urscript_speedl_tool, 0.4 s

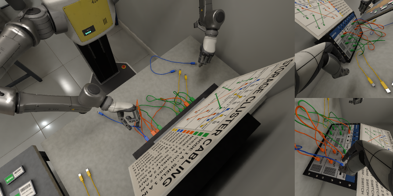R -70 700 149, 32 62 -71, 92 -4 38, 8, tips 16 33 134, 17 68 136, 7 47 80, -11 43 71. L 299 748 525, -7 97 -24, 11 25 96, 11, tips 15 -31 134, 16 -70 135, 7 -47 80, -11 -43 71. Base. Camera 941, -1 93 38, 100 1 0

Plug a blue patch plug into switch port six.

speedl(in_tool([0.098, -0.091, -0.048, 1.05, 0.04, 0.87]), a=5) # right
rq_move(235) # right
set_thumb([0.000, 0.000, 0.000]) # right
set_index([0.000, 0.000, 0.000]) # right
set_middle([0.000, 0.000, 0.000]) # right
set_ring([0.000, 0.000, 0.000]) # right
speedl(in_tool([-0.001, 0.001, 0.000, 0.00, 0.00, 0.00]), a=5) # left
rq_move(226) # left
set_thumb([0.000, 0.000, 0.000]) # left
set_index([0.000, 0.000, 0.000]) # left
set_middle([0.000, 0.000, 0.000]) # left
set_ring([0.000, 0.000, 0.000]) # left
set_base([0.000, 0.000, 0.000])
